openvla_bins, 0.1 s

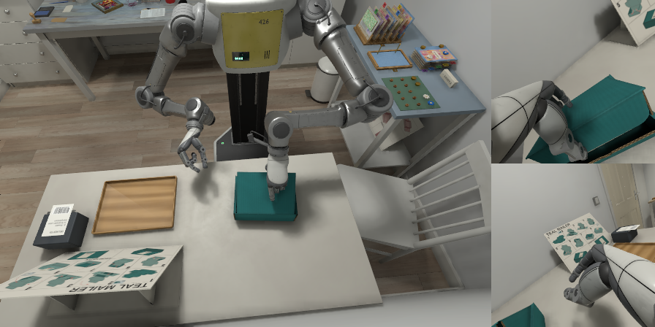R -165 13 838, 50 86 2, -78 47 -42, 5, tips 16 35 134, 17 66 135, 7 47 80, -11 44 71. L 92 80 824, 3 46 89, -3 -89 46, 57, tips 10 0 134, 16 -98 136, 7 -48 73, -11 -45 65. Base. Camera 873, -1 -52 -86

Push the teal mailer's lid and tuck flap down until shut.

127 128 128 128 128 128 14 128 128 128 128 128 128 128 128 128 128 128 128 128 128 129 128 128 128 102 128 128 128 128 128 128 128 128 128 128 128 128 128 128 128
